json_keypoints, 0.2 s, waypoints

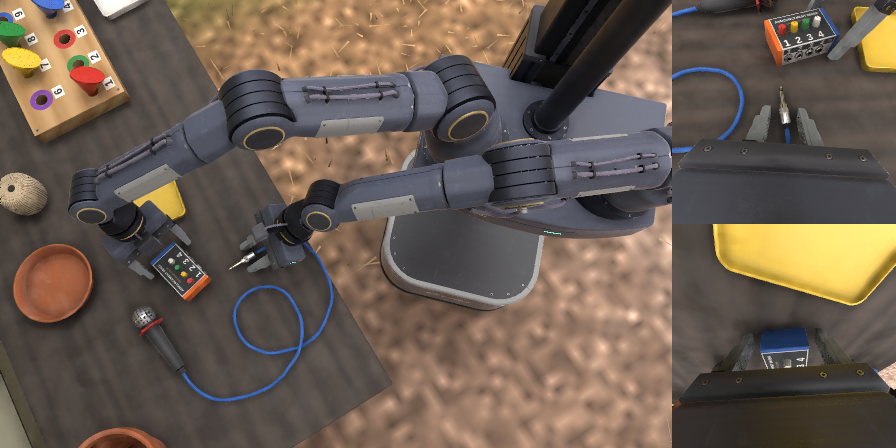R 406 -659 19, 17 30 -94, -86 51 0, 84. L 366 -499 16, 40 -57 -72, -82 -57 0, 36. Camera 523 -284 1039, -25 -7 -97, -25 97 0
{"right": {"points": [385.4, -694.8, 132.1, 450.7, -685.4, 19.2, 361.1, -632.7, 19.7]}, "left": {"points": [318.4, -430.6, 102.1, 342.9, -515.3, 15.9, 389.1, -483.3, 15.9]}}

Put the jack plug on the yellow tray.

{"right": {"points": [384.0, -695.1, 160.3, 449.7, -685.5, 47.7, 356.0, -640.8, 44.7]}, "left": {"points": [312.8, -417.3, 128.9, 337.2, -502.0, 42.8, 383.4, -470.0, 42.7]}}
